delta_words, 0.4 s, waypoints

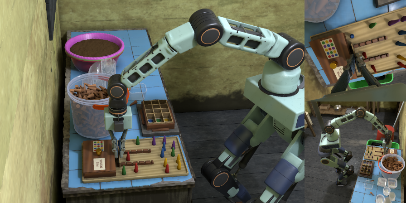R -94 1066 1299, 0 100 0, 99 0 14, 5. Base. Camera 1109, 2 54 84, 100 -3 0

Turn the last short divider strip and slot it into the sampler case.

R down 4 tipaway 0 close 5 B500500500
